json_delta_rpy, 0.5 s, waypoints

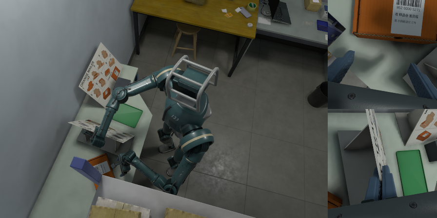R 567 -128 236, 7 -63 -77, -55 -67 50, 3. L 491 120 132, 38 -1 -92, -6 -100 -1, 96. Base. Camera 408 484 1671, -20 -39 -90, -94 35 5

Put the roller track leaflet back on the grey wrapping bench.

{"right": {"position": {"x": -0.2, "y": 0.1, "z": -14.8}, "rotation": {"roll": -0.1, "pitch": -0.1, "yaw": 0.1}, "grip": 0.00}, "left": {"position": {"x": -0.3, "y": 0.4, "z": -0.3}}, "base": {"forward": 0.0, "left": 0.1, "turn_left": 0.0}}
